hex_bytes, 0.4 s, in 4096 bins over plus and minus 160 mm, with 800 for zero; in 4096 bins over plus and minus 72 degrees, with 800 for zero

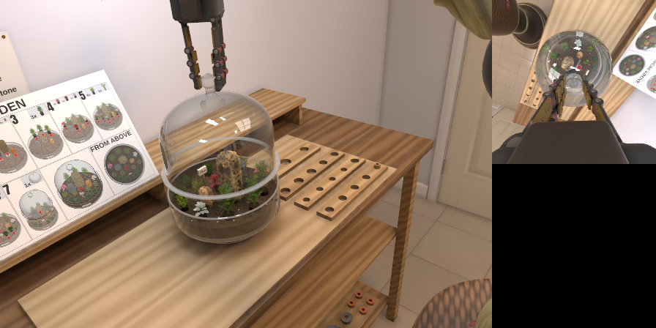R -103 264 806, 0 100 0, -97 0 23, 36. Camera 644, -5 51 86, 100 9 0

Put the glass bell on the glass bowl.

8057FF8C5800800800FFF
